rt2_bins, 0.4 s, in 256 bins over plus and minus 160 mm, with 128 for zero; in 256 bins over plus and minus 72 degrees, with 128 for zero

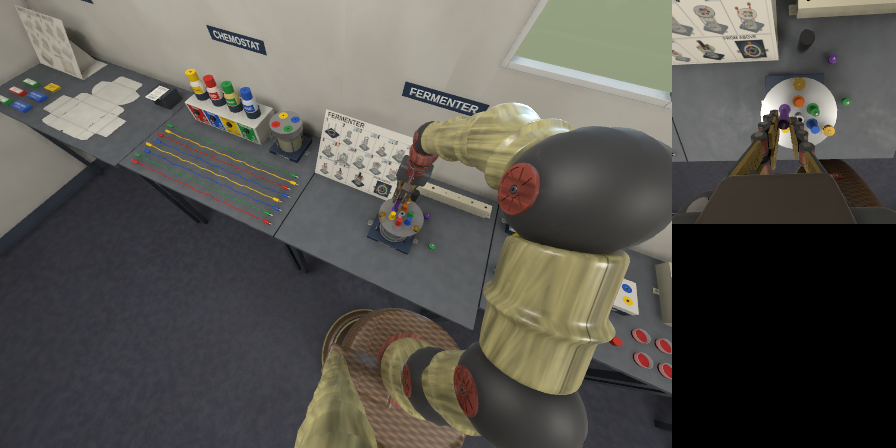R 536 181 1021, 1 2 -100, -3 -100 -2, 16. Base. Camera 34 218 1722, 40 17 -90, 40 -92 0

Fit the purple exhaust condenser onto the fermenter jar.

0 128 129 121 128 128 128 236 128 128 128
